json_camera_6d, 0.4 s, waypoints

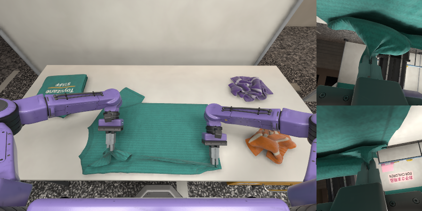R 247 245 608, -1 100 -5, 100 1 -1, 5. L -205 181 593, -1 100 -5, 100 1 -1, 4. Base. Head 0 54. Camera 1473, 0 -58 -81
{"right": {"position": [0.247, 0.245, 0.608], "rotation": [0.012, 0.049, 0.999, 1.000, 0.009, -0.013], "gripper": 0.005}, "left": {"position": [-0.205, 0.181, 0.593], "rotation": [0.009, 0.048, 0.999, 1.000, 0.014, -0.009], "gripper": 0.004}, "base": [0.000, 0.000, 0.000], "head": [-0.001, 0.950]}

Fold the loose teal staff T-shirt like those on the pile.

{"right": {"position": [0.249, 0.241, 0.608], "rotation": [0.012, 0.049, 0.999, 1.000, 0.009, -0.012], "gripper": 0.006}, "left": {"position": [-0.204, 0.163, 0.578], "rotation": [0.008, 0.048, 0.999, 1.000, 0.015, -0.009], "gripper": 0.000}, "base": [0.000, 0.000, 0.000], "head": [-0.003, 0.950]}
